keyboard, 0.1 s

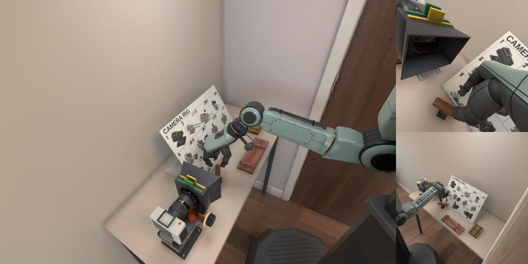R 20 587 510, 0 100 0, -99 0 14, 15, tips 20 32 149, 20 81 150, 8 53 90, -13 48 80. Base. Camera 704, -6 63 77, 100 10 0

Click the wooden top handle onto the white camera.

> f7
